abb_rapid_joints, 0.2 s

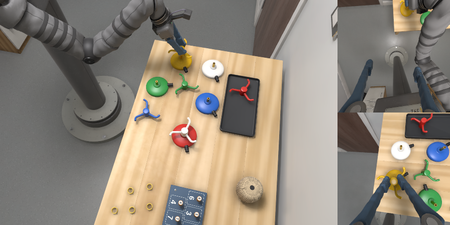R joints 29 -7 -7 107 116 147 122, 597 -151 89, 42 4 -91, 9 -100 0, 22. L joints 114 18 -83 115 -100 113 -140, 340 -4 327, 0 0 -100, -37 -93 0, 124. Camera 619 -812 874, -6 43 -90, 100 7 -3
T_ROB_R: MoveAbsJ [29.3,-7.4,-6.7,107.0,116.0,146.8,121.7], vmax, fine, tool0;
T_ROB_R: g_MoveTo 22.1;
T_ROB_L: MoveAbsJ [114.5,18.5,-83.4,115.3,-100.0,113.1,-140.0], vmax, fine, tool0;
T_ROB_L: g_MoveTo 124.0;

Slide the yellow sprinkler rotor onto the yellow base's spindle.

T_ROB_R: MoveAbsJ [28.0,-8.3,-6.1,106.6,117.6,143.1,123.6], vmax, fine, tool0;
T_ROB_R: g_MoveTo 12.3;
